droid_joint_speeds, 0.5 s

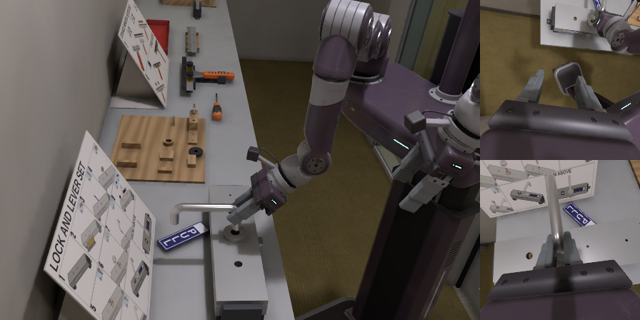R joints -36 75 -23 123 66 -42 174, 489 -47 140, 62 -31 -72, -43 -90 1, 18. L joints 28 0 10 128 31 43 98, 347 255 380, 22 -29 -93, -53 -84 14, 60. Torso joints 885. Base. Camera 970 685 879, -46 -69 -56, -86 50 8

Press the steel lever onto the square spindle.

[0.00, 0.06, -0.12, 0.05, 0.00, -0.01, 0.01, 0.57, 0.00, 0.00, 0.00, 0.00, 0.00, 0.00, 0.00, 0.37, 0.000, 0.000, 0.000, 0.000]
